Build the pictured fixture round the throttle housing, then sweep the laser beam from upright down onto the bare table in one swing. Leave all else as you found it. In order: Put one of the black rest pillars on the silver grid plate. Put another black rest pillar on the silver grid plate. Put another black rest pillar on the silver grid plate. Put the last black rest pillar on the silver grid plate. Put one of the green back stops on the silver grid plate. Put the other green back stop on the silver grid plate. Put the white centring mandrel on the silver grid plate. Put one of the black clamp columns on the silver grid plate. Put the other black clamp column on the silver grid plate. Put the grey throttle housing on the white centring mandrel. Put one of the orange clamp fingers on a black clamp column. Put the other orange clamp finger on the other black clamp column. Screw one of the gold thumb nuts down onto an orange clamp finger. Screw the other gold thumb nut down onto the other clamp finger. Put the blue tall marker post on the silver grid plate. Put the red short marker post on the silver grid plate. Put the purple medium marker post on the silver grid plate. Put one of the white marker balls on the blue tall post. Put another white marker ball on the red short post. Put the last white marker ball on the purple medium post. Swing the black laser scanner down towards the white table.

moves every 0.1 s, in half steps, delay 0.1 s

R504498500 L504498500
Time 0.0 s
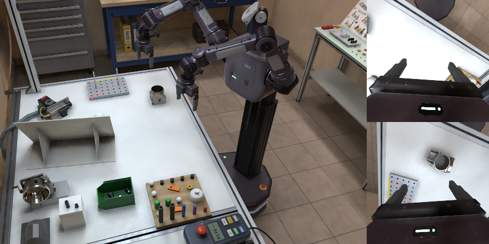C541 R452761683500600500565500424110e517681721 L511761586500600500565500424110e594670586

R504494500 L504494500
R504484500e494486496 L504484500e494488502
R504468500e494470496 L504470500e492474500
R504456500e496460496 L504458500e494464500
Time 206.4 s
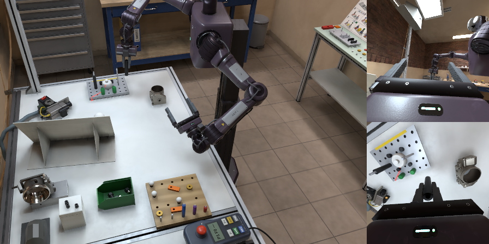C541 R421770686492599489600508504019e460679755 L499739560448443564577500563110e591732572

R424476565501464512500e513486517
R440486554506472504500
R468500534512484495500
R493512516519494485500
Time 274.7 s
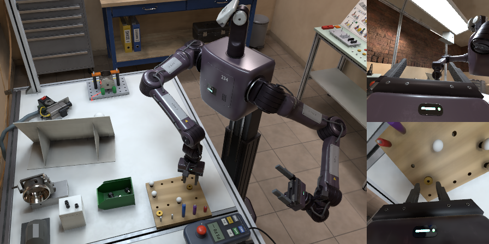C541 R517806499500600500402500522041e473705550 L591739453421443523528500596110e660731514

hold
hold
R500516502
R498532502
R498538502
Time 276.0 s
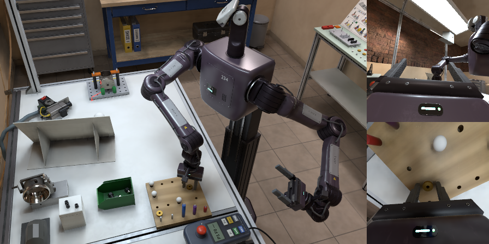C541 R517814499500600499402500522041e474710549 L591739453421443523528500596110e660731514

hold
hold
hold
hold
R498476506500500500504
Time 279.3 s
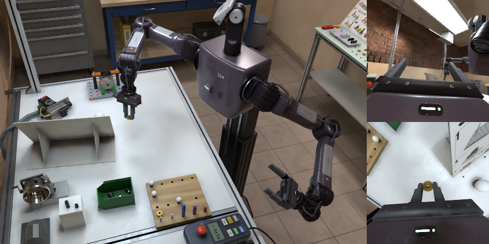C541 R437773577497598481412506547025e451695663 L577740459422443526532499595110e648731518

B507457477
B506467482
R515492489502500502500 B503482491
hold
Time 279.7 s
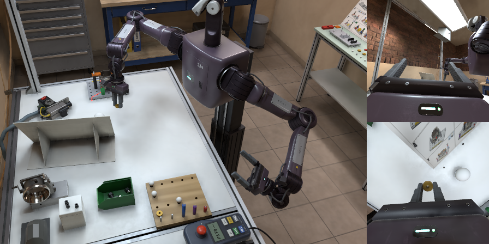C541 R423774596497598479414508551025e445695678 L557738471423444531537500593110e634731522

hold
hold
hold
hold
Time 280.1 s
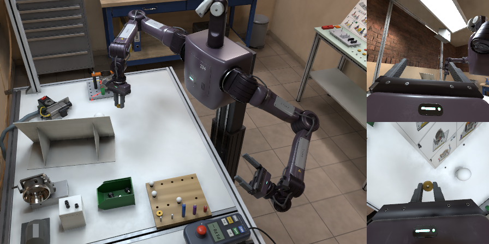C541 R426773593496598481414506551025e444695678 L560739468424443530537500593110e634731523

hold
hold
hold
hold
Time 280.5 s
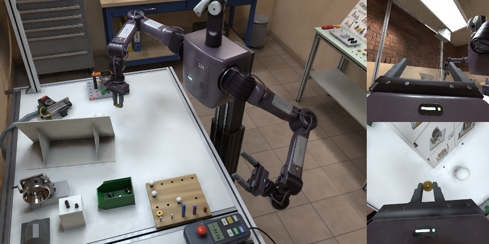C541 R425773594496598480414507551025e444695678 L559739469424443531537500593110e633731523

R500498502
R483500515500502502500
R464502530502504502500
R441502550502504504500
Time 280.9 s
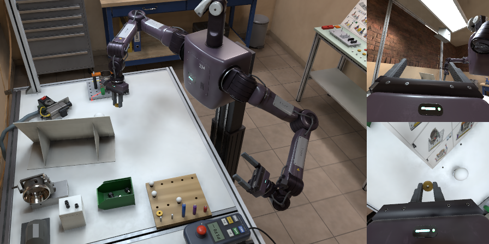C541 R421773597495598481415505553025e445695680 L559739469424443531537500593110e633731523

R422502567504506506500
R411502581506508506500
R410502589506508506500
R414502595506508506500
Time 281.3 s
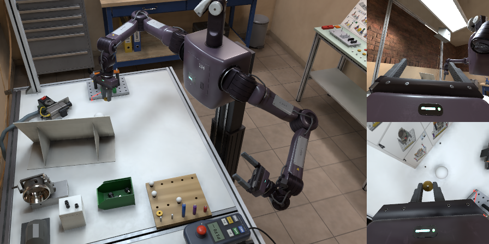C541 R405774610491598484417501556025e448697683 L559739469424443531537500593110e633731523

R420502601506508506500
R427502606508506506500
R437502610508506504500
R443502613508508504500
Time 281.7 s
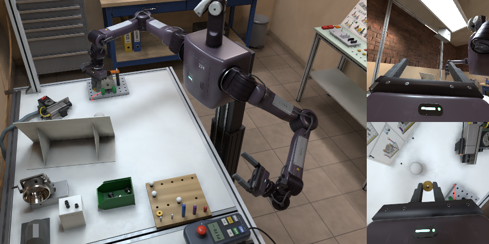C541 R386775636486598490421495561025e453699688 L559739469424443531537500593110e633731523

R451502617508508502500
R460502620508506502500
R468502622508506502500
R474502625510506501500
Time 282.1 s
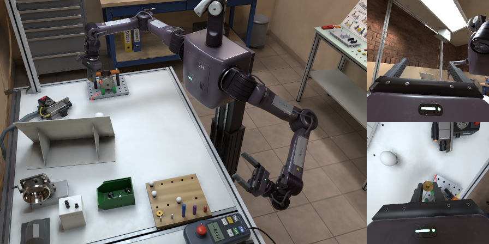C541 R377776659484599495424491564025e455700689 L559739469424443531537500593110e633731523

R482502625510506499500
R485502613508506499500
R490504594506506496500
R497510556503502490500
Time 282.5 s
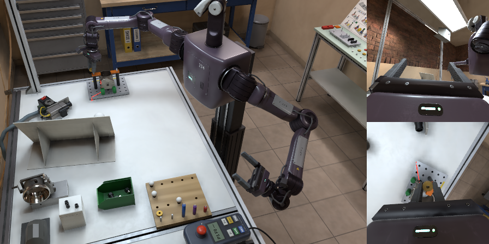C541 R372777687486599502427489567025e454700688 L559739469424443531537500593110e633731523

R502516524499500482500e451484455 Le502500500
R504516506497500482500
R502506500497502486500
R508506499
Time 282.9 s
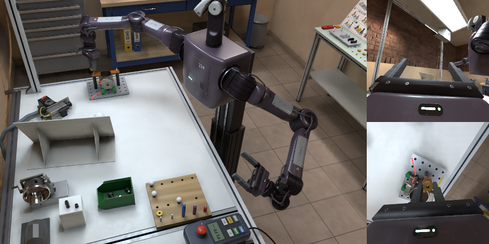C541 R372780690499600500426499568025e444698678 L559739469423443531537500593110e633731523

R504500498500500498500
hold
R504496500
hold
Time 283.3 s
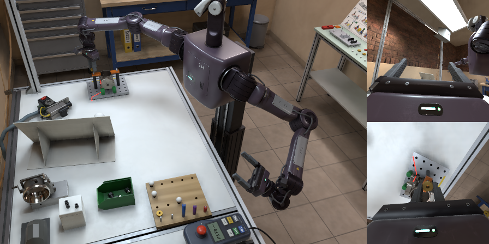C541 R372781690500600500426500568025e443698677 L559739469424443531537500593110e633731523

hold
hold
hold
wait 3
R504496498
